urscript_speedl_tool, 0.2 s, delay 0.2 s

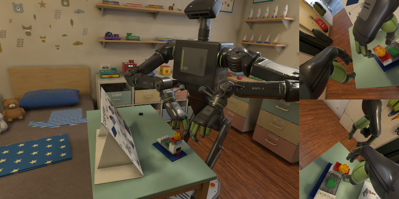R 149 415 719, 2 100 1, 56 0 -83, 46, tips 15 16 124, 23 77 126, 6 77 125, -10 41 64, -22 40 58. L 223 396 639, 1 100 0, 82 -1 58, 30, tips 15 -24 124, 23 -69 125, 7 -70 126, -10 -40 66, -22 -39 59. Base. Camera 553, 1 35 94, 100 -4 0

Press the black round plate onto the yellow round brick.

speedl(in_tool([0.000, 0.000, -0.016, 0.00, 0.00, 0.00]), a=5) # right
rq_move(133) # right
set_thumb([0.000, 0.000, 0.000]) # right
set_index([0.000, 0.000, 0.000]) # right
set_middle([0.000, 0.000, 0.000]) # right
set_ring([0.000, 0.000, 0.000]) # right
set_little([0.004, -0.005, 0.004]) # right
speedl(in_tool([0.000, 0.000, 0.000, 0.00, 0.00, 0.00]), a=5) # left
rq_move(174) # left
set_thumb([0.000, 0.000, 0.000]) # left
set_index([0.000, 0.000, 0.000]) # left
set_middle([0.000, 0.000, 0.000]) # left
set_ring([0.000, 0.000, 0.000]) # left
set_little([0.000, 0.000, 0.000]) # left
set_base([0.000, 0.000, 0.00])
